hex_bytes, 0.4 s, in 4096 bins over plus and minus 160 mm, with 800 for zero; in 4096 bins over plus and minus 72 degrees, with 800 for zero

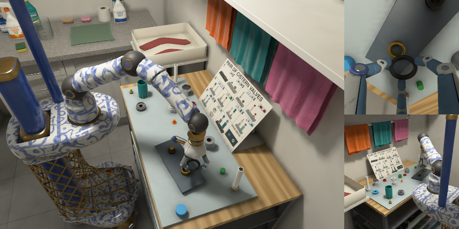R 92 878 603, -1 100 0, 83 1 56, 53, tips 0 -31 147, 32 19 146, -31 18 147. Base. Camera 1815, 0 70 72, 100 0 0

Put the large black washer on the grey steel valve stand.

74F7B9860800800800BAE800800800800800800800800800800800800
